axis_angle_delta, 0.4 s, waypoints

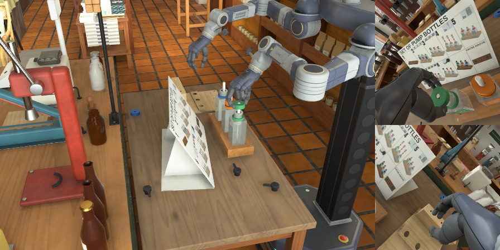R 543 -316 225, 0 0 -100, 96 26 0, 23, tips 15 28 124, 24 66 125, 7 66 125, -10 40 66, -21 39 59. L 468 53 208, -1 5 -100, -98 -17 0, 39, tips 15 -20 124, 23 -73 125, 6 -74 125, -10 -43 56, -22 -42 51. Base. Camera 907 1217 861, -17 -84 -52, -98 21 -2

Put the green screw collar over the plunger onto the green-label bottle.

right position: 0.0 0.0 0.0; gripper: 2.3; thumb: 0.0 0.0 0.0; index: 0.0 -0.1 0.0; middle: 0.0 0.0 0.0; ring: 0.0 0.0 0.0; little: 0.1 0.1 0.0
left position: 0.0 0.0 -0.9; rotation: -0.49 -0.87 0.05 0.1; gripper: 2.3; thumb: 0.0 -1.2 -0.2; index: 0.0 0.4 -0.1; middle: 0.0 0.7 -0.2; ring: 0.0 0.1 0.0; little: 0.1 0.0 0.0
base: 0.0 0.0 0.0
